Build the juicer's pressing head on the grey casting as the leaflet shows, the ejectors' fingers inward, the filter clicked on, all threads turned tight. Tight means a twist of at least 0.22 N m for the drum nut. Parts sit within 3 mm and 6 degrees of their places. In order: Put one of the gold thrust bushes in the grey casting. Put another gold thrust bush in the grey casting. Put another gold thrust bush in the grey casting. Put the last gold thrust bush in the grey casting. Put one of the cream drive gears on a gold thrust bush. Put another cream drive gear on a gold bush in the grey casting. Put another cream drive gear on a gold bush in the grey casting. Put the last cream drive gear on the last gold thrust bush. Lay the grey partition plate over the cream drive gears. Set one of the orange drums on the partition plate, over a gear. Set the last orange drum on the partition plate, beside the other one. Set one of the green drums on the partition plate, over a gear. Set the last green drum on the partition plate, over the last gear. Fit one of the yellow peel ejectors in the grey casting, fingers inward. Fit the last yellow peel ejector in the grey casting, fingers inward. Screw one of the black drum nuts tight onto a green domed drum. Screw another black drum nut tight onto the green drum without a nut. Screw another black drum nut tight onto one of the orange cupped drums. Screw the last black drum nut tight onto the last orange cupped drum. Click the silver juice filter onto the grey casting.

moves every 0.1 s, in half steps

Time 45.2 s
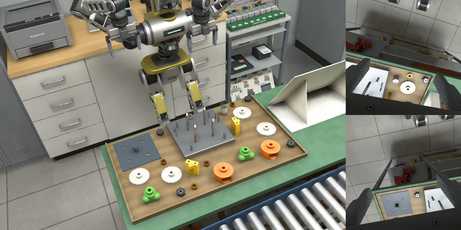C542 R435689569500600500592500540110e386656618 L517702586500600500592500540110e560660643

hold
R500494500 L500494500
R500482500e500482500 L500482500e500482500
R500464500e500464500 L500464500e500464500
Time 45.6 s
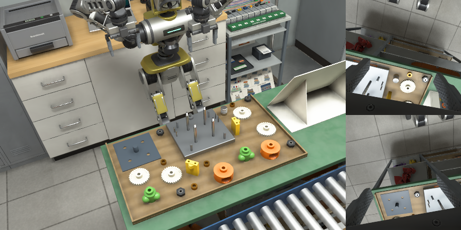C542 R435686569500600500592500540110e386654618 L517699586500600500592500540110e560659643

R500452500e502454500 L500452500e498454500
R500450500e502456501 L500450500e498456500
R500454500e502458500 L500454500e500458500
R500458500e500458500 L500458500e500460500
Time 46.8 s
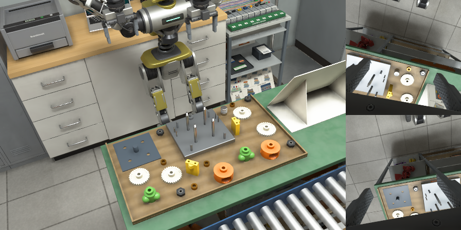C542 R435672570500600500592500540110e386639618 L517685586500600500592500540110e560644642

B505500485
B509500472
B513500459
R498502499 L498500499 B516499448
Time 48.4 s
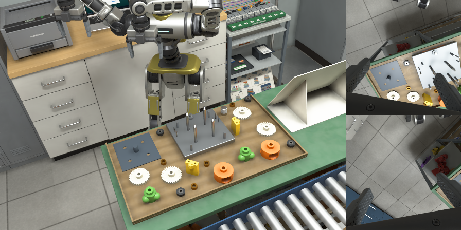C542 R382672585500600500598500479110e370639652 L458685550500600500598500479110e526644572

L504498501 B503500502
R502500500 B507500518
B514501533
R502502493 L503502495 B520501547
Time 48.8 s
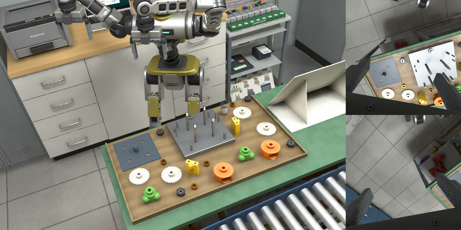C542 R386672575500600500599500485110e370639644 L465685545500600500599500486110e530644571

B524501558
B527501566
B529502570
B530502571
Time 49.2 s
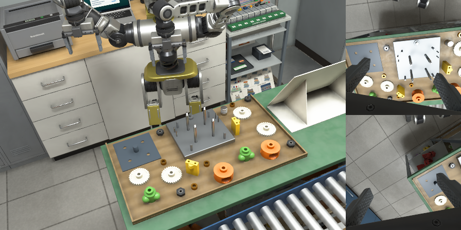C542 R402672546500600500600500506110e371639612 L485685533500600500600500506110e543644571

B529502568
B525501562
B521501552
B516501539
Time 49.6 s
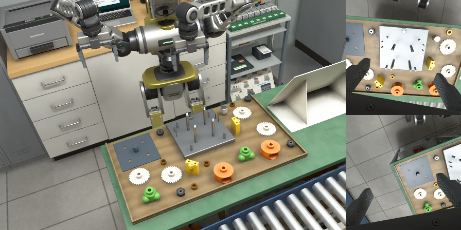C542 R420672524500600500597500523110e379639582 L504685526500600500597500523110e555644574

B510501524
L498500500
R495498505
hold
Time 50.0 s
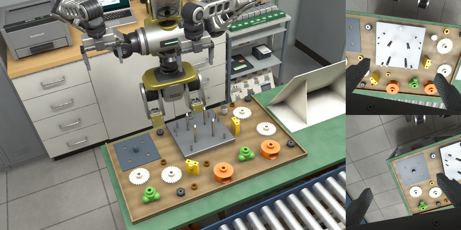C542 R423672521500600500597500526110e381639576 L507685525500600500597500526110e557644575

R500500500
hold
hold
hold
hold
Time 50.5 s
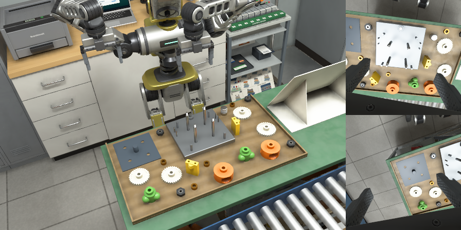C542 R423672521500600500597500526110e381639576 L507685525500600500597500526110e557644575

R498500500500502500500
R492500500500506498500
R482502501500510498500
R473502501499514496500
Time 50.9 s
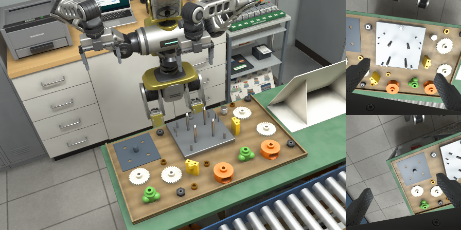C542 R421672521501600500598499522110e380640576 L507685525500600500597500526110e557644575

R467504500499520494500
R461506502499524494500e477514522
R455508503498528492500e474516527
R450512505499532490500e470526526
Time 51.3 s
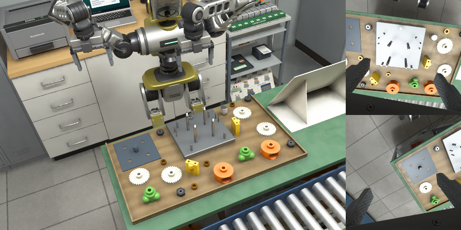C542 R413674521506600498600494504110e375643581 L507685525500600500597500526110e557644575

R446518505501536487500e465534525
R444524506503538487500e463538526
R444530506503538487500e461542524
R448538505504540484500
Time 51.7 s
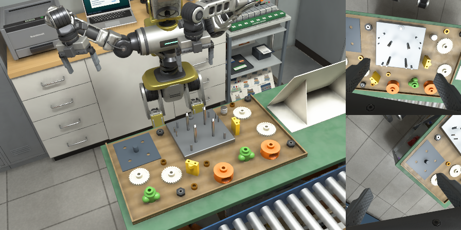C542 R401679523515599496596484476110e367652586 L507685525500600500597500526110e557644575

R454544505508540482500
R460552504512538481500
R469558502514538482500e468566504
R483562498516536482500e472568497
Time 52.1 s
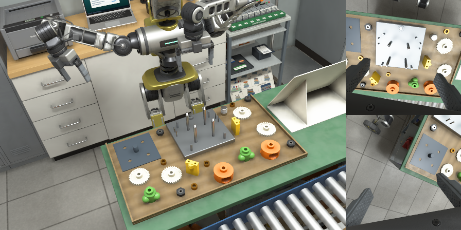C542 R392690523529596497581474448110e358665589 L507685525500600500597500526110e557644575

R495566495518532483500e477568489
R506568492519528485500e481570480
R522566488521526484500e486568470
R535564485521522486500e493564463
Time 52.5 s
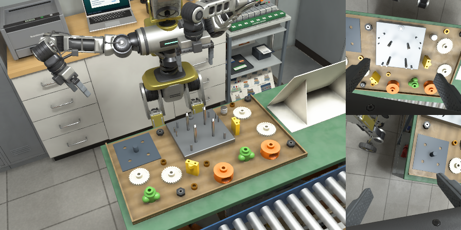C542 R393704522541591503564474427110e354680585 L507685525500600500597500526110e557644575

R547558480520518491500e498560453
R560550477520516491500e503552448
R571540472518514489500e509540446
R578530468515514488500e515532445
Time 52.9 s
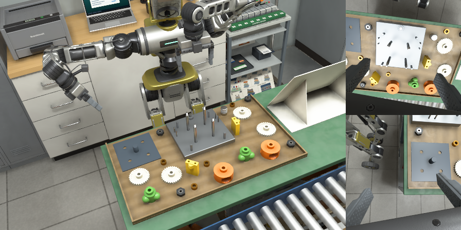C542 R406715517549587511552481417110e355692574 L507685525500600500597500526110e557644575

R584520466513512486500e516526442
R586514466512512489500e521510445 Le502498500
R585508468512512491500e524498447 Le500502500
R590502471513512495500e527490444 Le496502501
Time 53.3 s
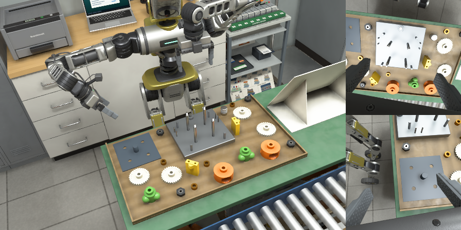C542 R424719510557581514543486411110e360695562 L507685525500600500597500526110e557643575

R582502475512512499500e530484449
R571500480509512502500e528480458
R564500484507512502500e528474462
R558498485505512505500e527470466
